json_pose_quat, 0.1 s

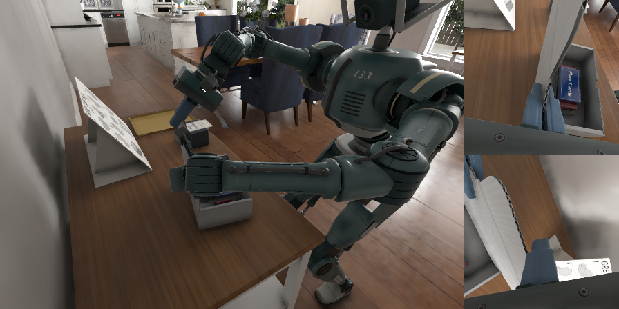R 635 41 289, 64 0 -77, 77 0 64, 0. L 614 131 182, 0 -79 -61, -100 0 1, 3. Base. Camera 668 599 551, -26 -79 -55, -95 30 2
{"right": {"position": [0.635, 0.041, 0.289], "rotation": [0.242, 0.665, 0.664, 0.241], "gripper": 0.000}, "left": {"position": [0.614, 0.131, 0.182], "rotation": [0.314, 0.636, -0.633, 0.310], "gripper": 0.003}, "base": [0.000, 0.000, 0.000]}

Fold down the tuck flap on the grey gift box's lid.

{"right": {"position": [0.613, 0.040, 0.291]}, "left": {"position": [0.613, 0.131, 0.182], "rotation": [0.315, 0.636, -0.633, 0.309], "gripper": 0.001}}
